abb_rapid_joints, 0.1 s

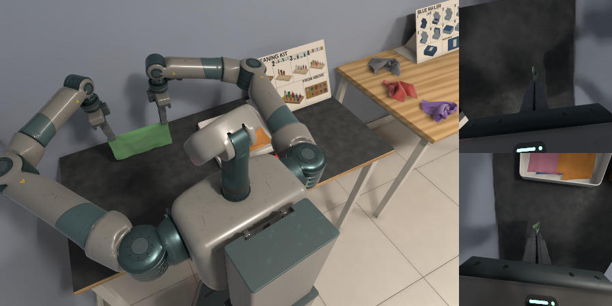R joints 95 18 -80 88 -89 96 -12, 651 -17 999, 8 8 -99, -99 13 -7, 2. L joints 99 35 -87 88 -83 92 -45, 679 192 999, 5 -9 -99, 99 -14 7, 2. Torso joints 635. Base. Camera -279 200 1810, 58 -32 -75, -52 -85 -4
T_ROB_R: MoveAbsJ [94.5,17.7,-79.9,88.0,-89.3,95.8,-11.8], vmax, fine, tool0;
T_ROB_R: g_MoveTo 2.5;
T_ROB_L: MoveAbsJ [98.6,35.4,-86.9,87.8,-82.8,92.1,-45.0], vmax, fine, tool0;
T_ROB_L: g_MoveTo 2.4;
Set_torso [635.2];
Set_base [0.0,0.0,0.0];

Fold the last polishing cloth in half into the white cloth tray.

T_ROB_R: MoveAbsJ [94.2,25.8,-79.3,94.6,-89.3,96.1,-13.5], vmax, fine, tool0;
T_ROB_R: g_MoveTo 3.7;
T_ROB_L: MoveAbsJ [99.2,30.2,-87.5,89.7,-83.4,89.8,-37.6], vmax, fine, tool0;
T_ROB_L: g_MoveTo 3.6;
Set_torso [634.2];
Set_base [-0.1,-0.1,0.0];
